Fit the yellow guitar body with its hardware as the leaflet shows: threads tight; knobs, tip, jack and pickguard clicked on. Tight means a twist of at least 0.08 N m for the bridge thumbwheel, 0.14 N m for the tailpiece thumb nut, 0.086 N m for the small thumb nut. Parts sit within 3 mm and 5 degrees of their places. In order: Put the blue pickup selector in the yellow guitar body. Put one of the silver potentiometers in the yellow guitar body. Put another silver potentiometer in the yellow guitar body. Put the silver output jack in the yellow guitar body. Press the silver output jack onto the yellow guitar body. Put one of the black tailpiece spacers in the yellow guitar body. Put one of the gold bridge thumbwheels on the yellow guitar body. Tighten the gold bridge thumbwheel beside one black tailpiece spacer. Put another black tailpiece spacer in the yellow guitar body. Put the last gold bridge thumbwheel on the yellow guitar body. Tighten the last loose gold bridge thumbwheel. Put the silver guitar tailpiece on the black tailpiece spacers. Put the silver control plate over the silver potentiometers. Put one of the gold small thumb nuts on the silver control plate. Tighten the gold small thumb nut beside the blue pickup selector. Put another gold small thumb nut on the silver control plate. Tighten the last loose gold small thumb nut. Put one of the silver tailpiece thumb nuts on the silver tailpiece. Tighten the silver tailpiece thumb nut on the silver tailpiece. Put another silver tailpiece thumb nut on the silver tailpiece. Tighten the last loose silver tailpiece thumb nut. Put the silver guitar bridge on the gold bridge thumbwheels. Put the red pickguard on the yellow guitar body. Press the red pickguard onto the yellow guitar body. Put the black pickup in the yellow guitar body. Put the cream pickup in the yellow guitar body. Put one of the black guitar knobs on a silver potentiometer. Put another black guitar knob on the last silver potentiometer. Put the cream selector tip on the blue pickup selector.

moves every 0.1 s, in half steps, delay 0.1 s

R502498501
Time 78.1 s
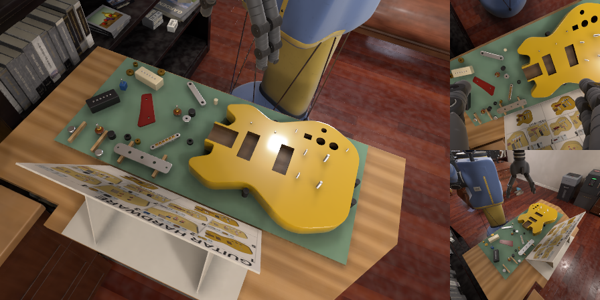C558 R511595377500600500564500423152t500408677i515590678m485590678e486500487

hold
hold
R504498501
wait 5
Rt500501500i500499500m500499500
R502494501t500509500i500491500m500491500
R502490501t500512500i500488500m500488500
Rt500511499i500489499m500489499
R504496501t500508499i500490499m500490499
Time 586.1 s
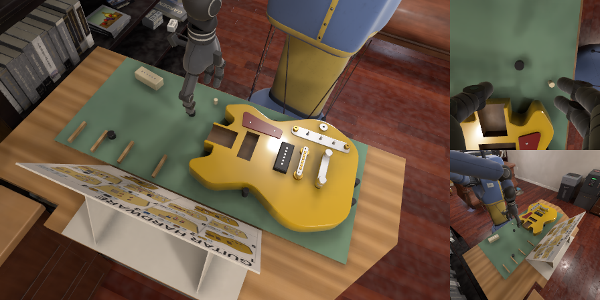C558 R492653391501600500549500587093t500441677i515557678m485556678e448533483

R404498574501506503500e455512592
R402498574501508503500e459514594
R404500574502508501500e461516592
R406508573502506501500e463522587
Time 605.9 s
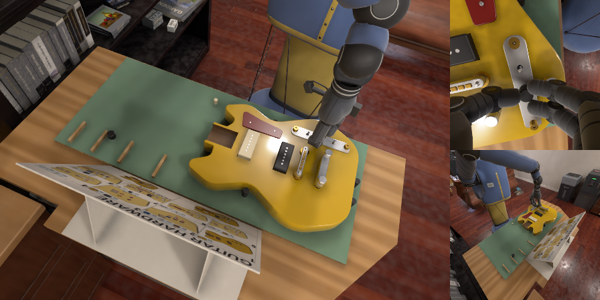C558 R575660363508600502560494579007t500483659i515512661m485514660e494535435

R502506501
hold
hold
R502498501
hold
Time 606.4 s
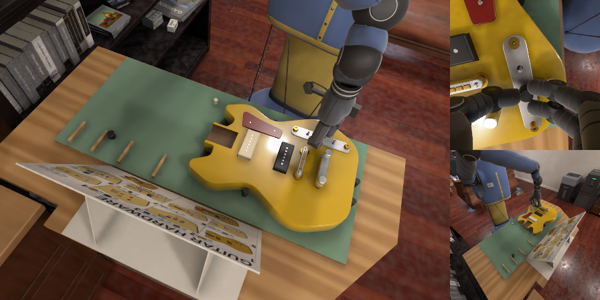C558 R575661363508600502560494579007t500483658i515512661m485514660e494536434

hold
hold
R504500501
hold
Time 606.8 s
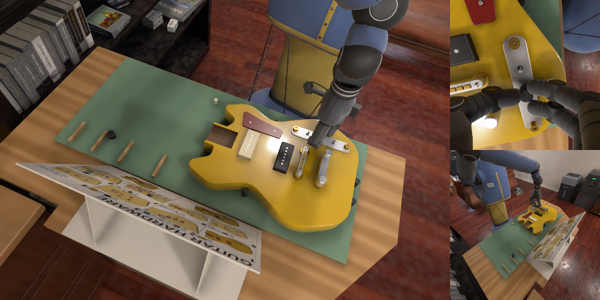C558 R575661363508600502560494579007t500483658i515512661m485514660e494536434

Rt500509496i500493496m500487491
R502504501
R502508501
R502510501
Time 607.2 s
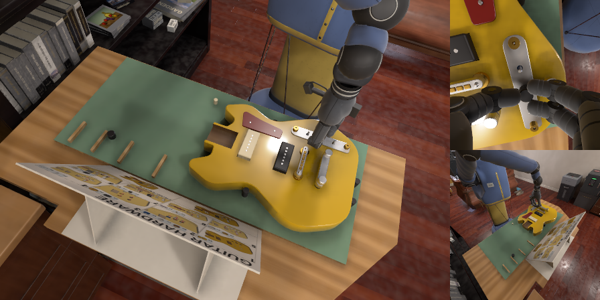C558 R575661363508600502560494579007t500483658i515512661m485514660e494536434

R504514501
R504518501
R502520501
R503498499t500511495i500491496m500490496
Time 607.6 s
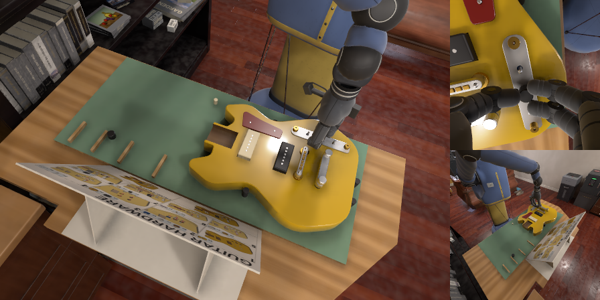C558 R575662363508600502560494579008t500483658i515512660m485514659e494537434

R502498501
hold
hold
hold
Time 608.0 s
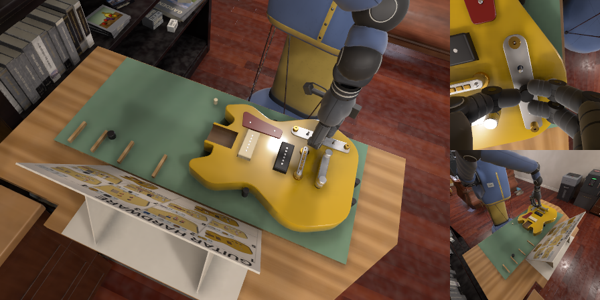C558 R575661363508600502560494579007t500484658i515512660m485515661e494537434

hold
Rt500510495
R502500501500498500500t500505498i500496498m500495498
R502498501t500499500i500501500m500501500
Rt500498500i500502500m500502500
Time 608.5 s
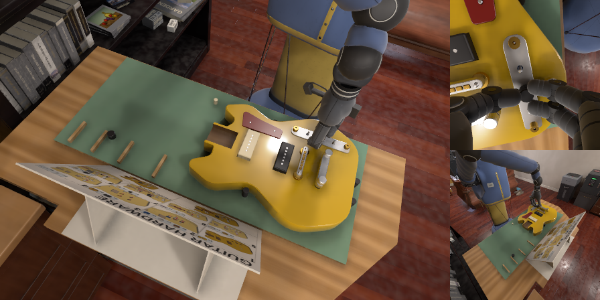C558 R575661363508600502560494580007t500483658i515512661m485515661e494537434

R504498501500502500500t500497500i500503500m500503500
Rt500496500i500504500m500504500
R502496501500500500500t500498500i500505500
R502492501
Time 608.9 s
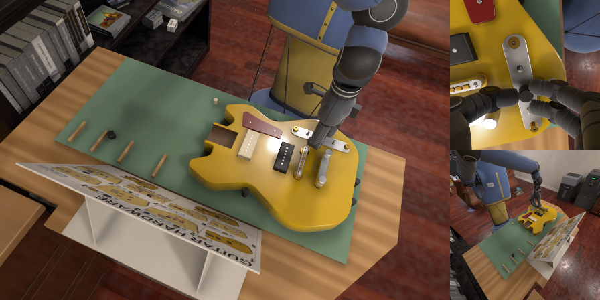C558 R575661363508600502560493579013t500481658i515515661m485517661e494537434

R502488501
R502486501
R499482502m500499499
R480478502
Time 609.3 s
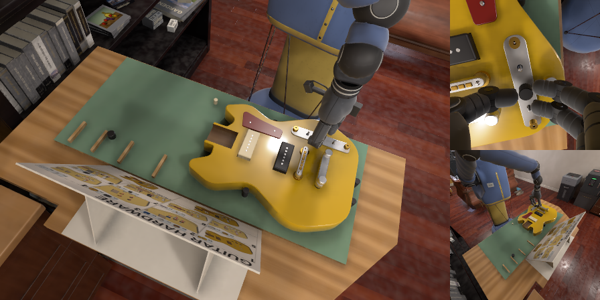C558 R575659363508600502560493580017t500480658i515519661m485519661e493536435

R457476502499500502500t500500501
R423482503499502502500
R399490503499502502500e449490542
R384496504e444492544
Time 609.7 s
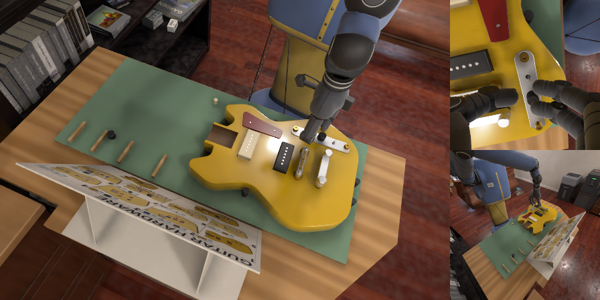C558 R566655363508600502560494579017t500480659i515519661m485519660e488533440

R380498504501500503500
R380498504501502504500
R382498503
R382498503e455500544
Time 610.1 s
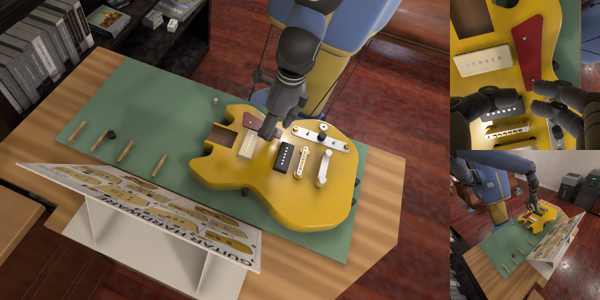C558 R540655364507600502561495579017t500480659i515519661m485518660e476532450

R382498503499500504500e460498541
R384496504e463500538
R380496504499502504500e464502536
R380500504501502504500e467504533
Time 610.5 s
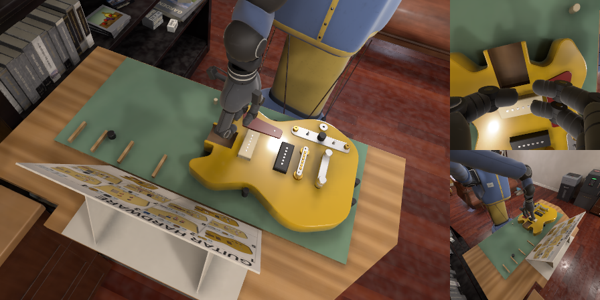C558 R515655365506600501561496579017t500480659i515519661m485518660e467531459

R380498502501502504500e471506528
R382498503e474508527
R384498504499502504500e476506526
R380498502e462528523
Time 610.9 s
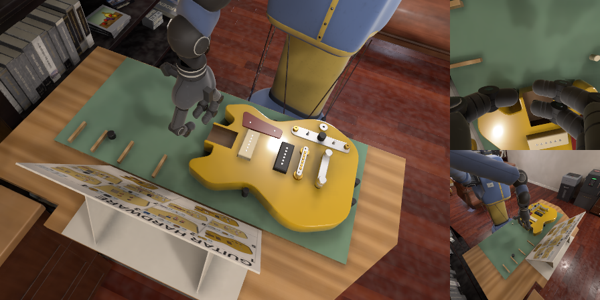C558 R489655365505600501562496578017t500480659i515519661m485518660e460532467

R382496503e460538518
R380498504501502504500e468532514
R382498503500502506500e482518509
R385502502e475534506
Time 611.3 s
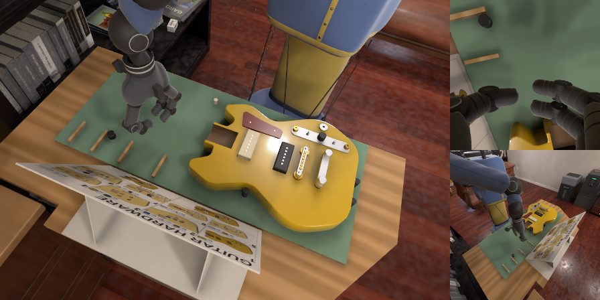C558 R463655366504600501563497577017t500480659i515519661m485518660e452537472

R389514503e470548502
R406540503499500504500
R434558502
R470558502501502504500
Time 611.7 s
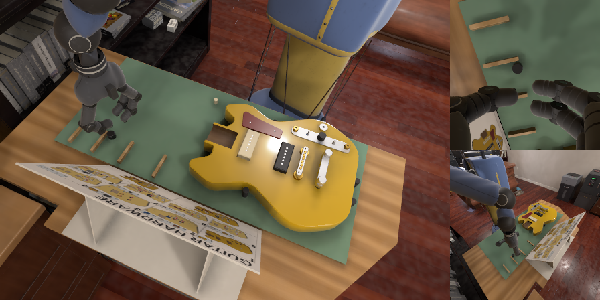C558 R439659366502600500564498577016t500480659i515519661m485518660e447544474

R494540500
R504522499499500504500
hold
hold
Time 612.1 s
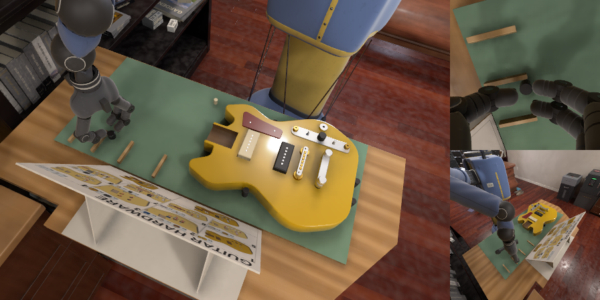C558 R435669366501600501564499577016t500480659i515519661m485518660e445550472

hold
R502506501
R502516501
R502520501
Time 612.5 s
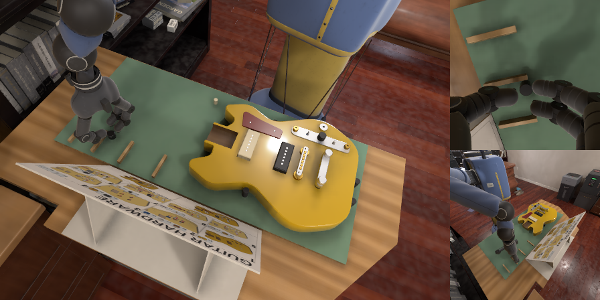C558 R435670366500600500564500577016t500480659i515519661m485518660e444550472

R504516501e492528493
R504506501e491524495
R502500501
hold
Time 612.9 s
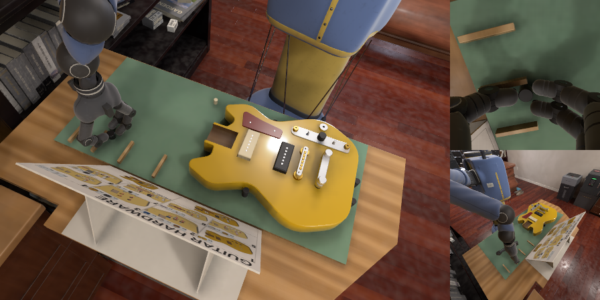C558 R435674367500600500564500577016t500480659i515519661m485518660e443554472

hold
Rt500503499i500496499m500497500
Rt500505499i500494499m500495500
Rt500505500
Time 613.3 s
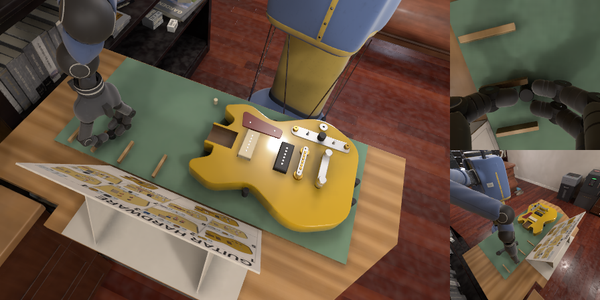C558 R435674366500600500564500577013t500481658i515517660m485517660e443554472

Ri500495500m500495500
Rt500498500i500499500m500495500
R504498501i500500499m500498500
Rt500503498i500497498m500498498
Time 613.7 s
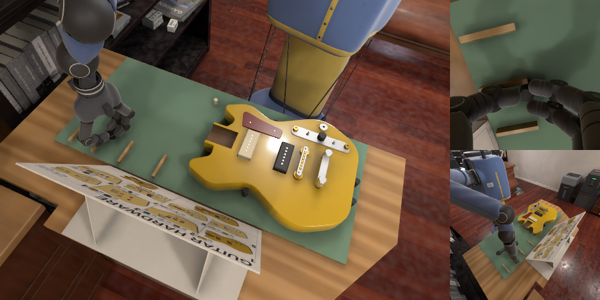C558 R435674366500600500564500577008t500482659i515514660m485513661e443554472

Ri500498499
R502494501m500499499
R504490501
R504484501i500497499
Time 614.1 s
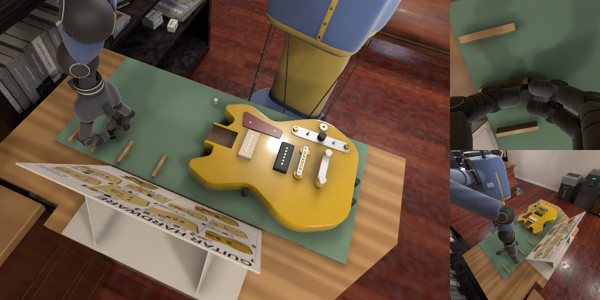C558 R435673367500600500564500577007t500484658i515514660m485513660e443554472

R502480501m500498499
R502474501t500503499i500496498
R502474501m500497498
R503482499t500504499m500496498
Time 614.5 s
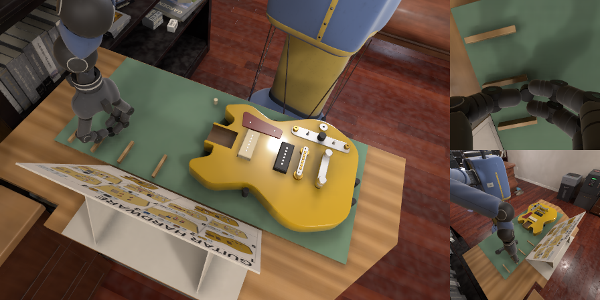C558 R435670367500600500564500577007t500484658i515514660m485513660e443552473

R503492499t500505498i500495498
Rm500495498
Rt500506497i500494497
R504492501i500493496m500494497
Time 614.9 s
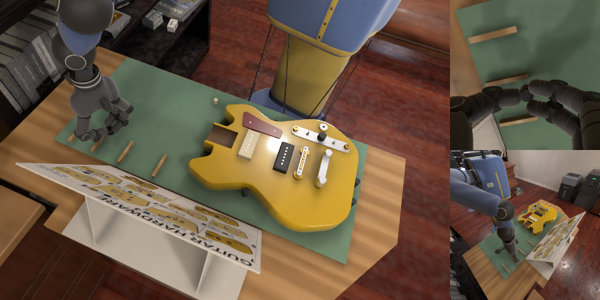C558 R435668366500600500564500577007t500484658i515514661m485513660e444551473

R506470502500502500500t500507497
R513446500i500492496
R539432499500504500500t500508496m500493496
R571432497502508501500
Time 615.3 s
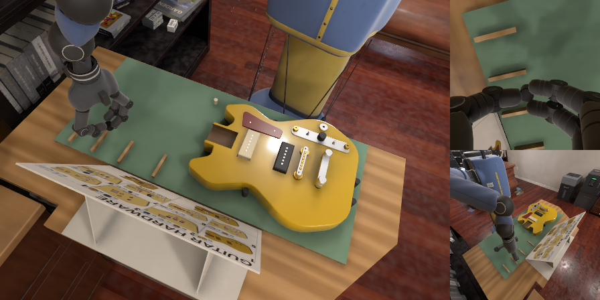C558 R436661366500600500565500576007t500484659i515514661m485513660e444548474

R599452495502510501500e526472486
R615476494501510503500i500491495
R621490494501510503500
R620496496502510501500
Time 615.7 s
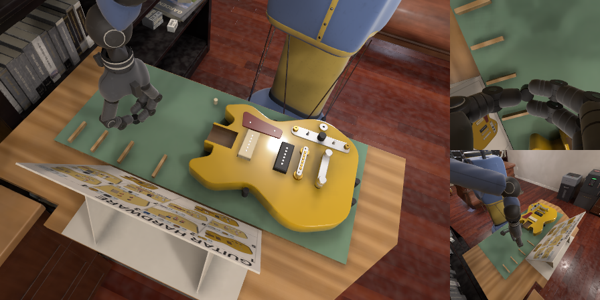C558 R457653365498600500570501571007t500484659i515514661m485513660e449542473

R623498494501510498500
R623498494501510498500e525498464
R623498494502510501500e546474461
R623496494502510501500e553468459
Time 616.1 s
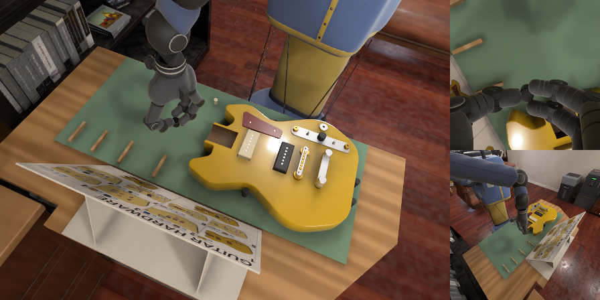C558 R482653364498600501575501566007t500484659i515514661m485513660e453541467

R622496496500510500500e546484459
R620496496500510500500e538498458
R620498496500510500500e539506454
R623498494500510500500e545506450
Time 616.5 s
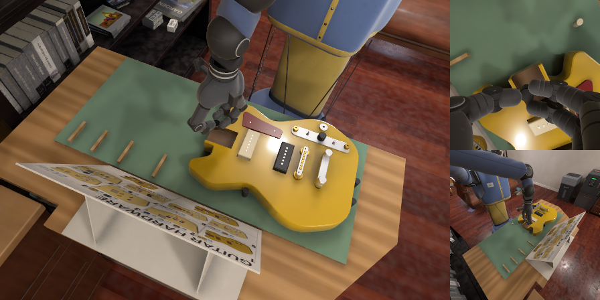C558 R507653363496600501580502560007t500484659i515514661m485513660e464535459

R623498494500510500500e548506449
R623496494500510500500e552504448
R623498494500510500500e564494450
R623498494500510500500e579476456
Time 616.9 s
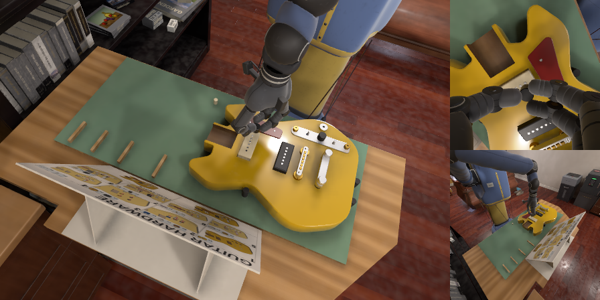C558 R533653362496600502584503553007t500484659i515514661m485513660e475535448

R622496496500510500500e581480456
R622496496500510500500e574498454
R621498494500510500500e570512451
R619498493500510500500e572512451
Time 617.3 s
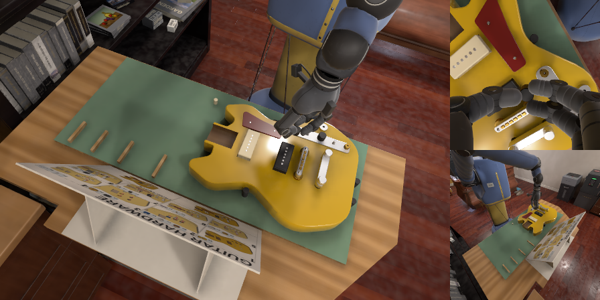C558 R558653361495600502588504547007t500484659i515514661m485513660e492531439

R614502496500510500500e572514453
R601506497500508500500e563516459
R571512497500506500500e545518469
R542514500
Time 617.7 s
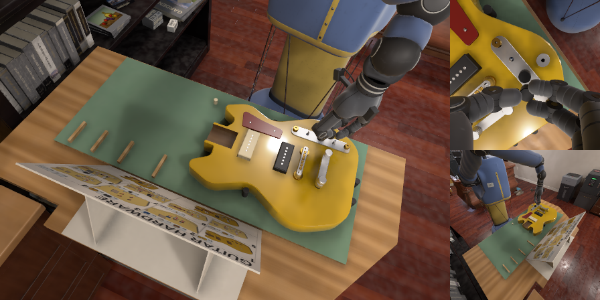C558 R580654360494600503591504541006t500484659i515514661m485513660e507533430

R517510500
hold
hold
hold
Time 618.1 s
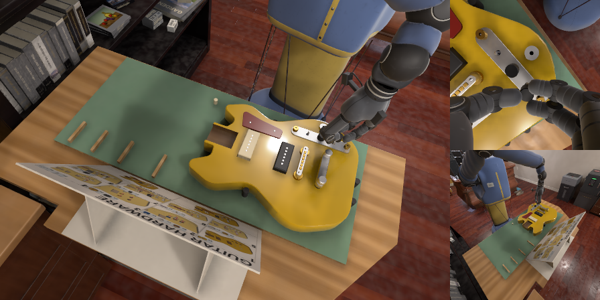C558 R584656359494600503591504540006t500484659i515514661m485513660e511535427

R501498503
R501502503
R501506504
R501508504
R501506503
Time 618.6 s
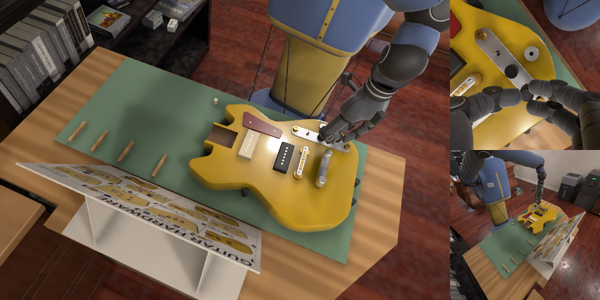C558 R584657360494600503591504540006t500484659i515514661m485513660e511535427

R501504503
hold
R502502501
R502502501
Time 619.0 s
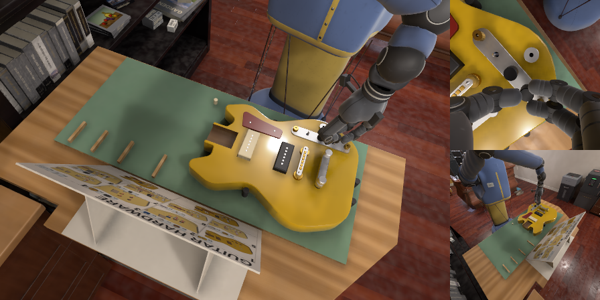C558 R583658360494600503591504540006t500484659i515514661m485513660e510536426

R502506501
R501506503
R501508503
R502508501
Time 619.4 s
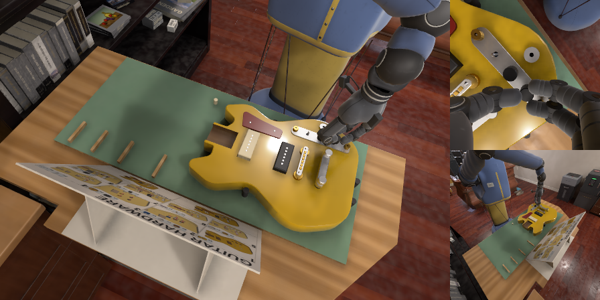C558 R583659360494600503591504540006t500484659i515514661m485513660e510537426

R502508501
R502506501
R501504503
hold
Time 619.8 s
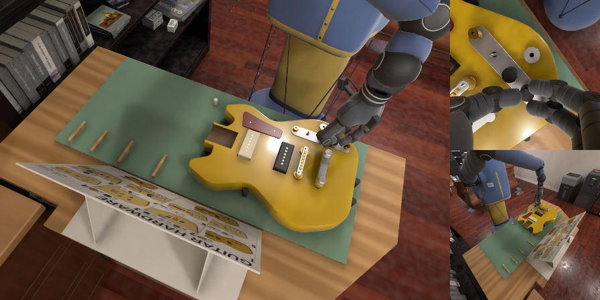C558 R583661360494600503591504540006t500484659i515514661m485513660e510538425

R502498501
hold
hold
hold
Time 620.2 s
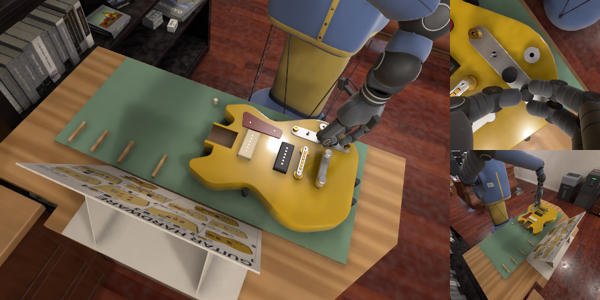C558 R583661360494600503591504540006t500484659i515514661m485513660e510538425

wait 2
Rt500510495i500489494m500492496
R501502503
R501506503i500489493
R501510503
R502512501
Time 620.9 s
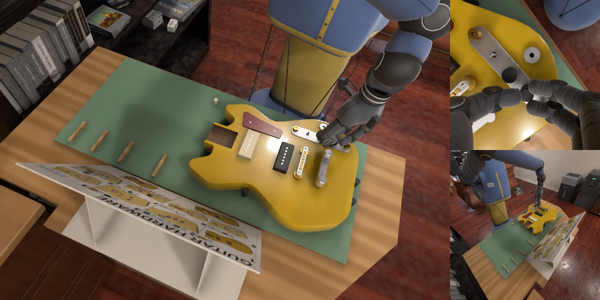C558 R583661360494600503591504540006t500484659i515514661m485513660e510538425

R502516501
R501518503
R501522503t500511494i500490495m500491496
R502498501
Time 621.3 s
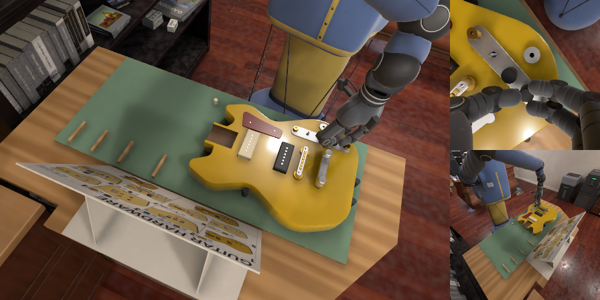C558 R583661360494600502591504540007t500484658i515514660m485512659e510539425

hold
hold
hold
hold
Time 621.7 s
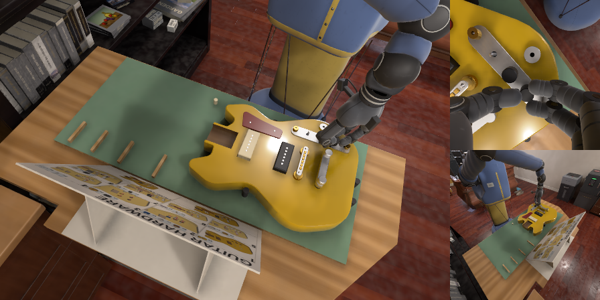C558 R583661360494600503591504540006t500484658i515514660m485512660e510539425

hold
Rt500506497i500493497m500494497
R501498503t500501500i500499500m500499500
Rt500499500i500501500m500501500
